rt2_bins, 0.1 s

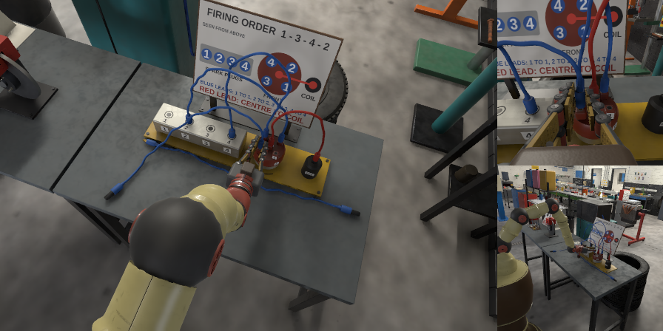R 841 37 138, 96 6 -29, 7 -100 0, 16. Base. Camera 323 -82 993, 46 13 -88, 39 -92 7

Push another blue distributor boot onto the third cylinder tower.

0 127 128 125 128 129 128 255 128 128 128
